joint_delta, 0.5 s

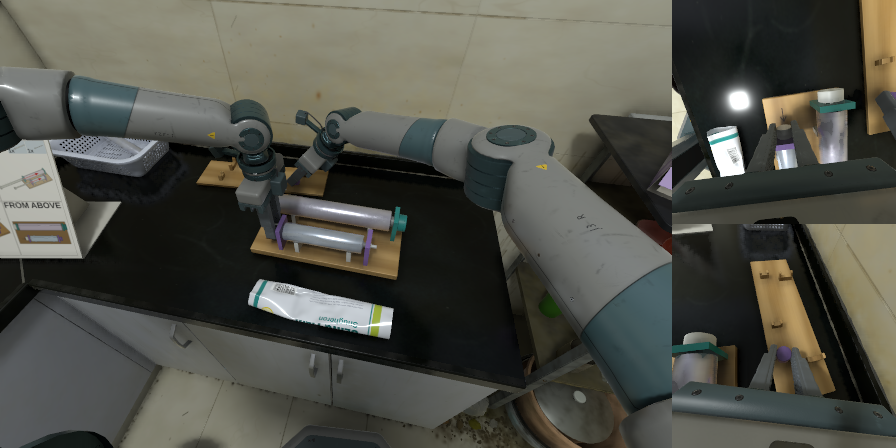R joints 83 -1 -102 51 104 -40 -21, 783 189 807, 24 55 -80, 92 -39 1, 27. L joints 98 39 -111 109 -90 72 -28, 573 197 832, 0 -1 -100, 99 -12 0, 26. Torso joints 642. Base. Head 6 49. Camera 135 10 1364, 66 6 -75, 10 -100 0

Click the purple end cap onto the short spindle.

R595574463676425540511473 L502500499500500499501474 T499
